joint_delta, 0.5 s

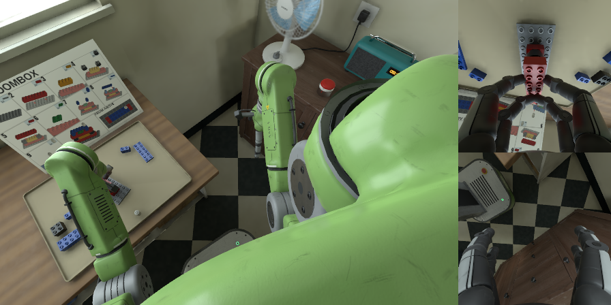R joints 27 -40 75 84 109 162 108, 359 -331 917, 3 1 -100, 89 -45 2, 126, tips 18 -74 147, 18 74 147, -18 74 147, -18 -74 147. L joints -8 -7 27 100 120 127 78, 521 200 884, 35 21 -91, -51 86 0, 25, tips 19 20 146, 18 -21 146, -18 -5 145, -18 5 145. Torso joints 711. Base. Camera 86 -35 1538, 39 -25 -89, -54 -84 0

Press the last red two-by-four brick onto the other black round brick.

L498500496501504493506486t500475488i500537481m500533477r500468477 B500500500
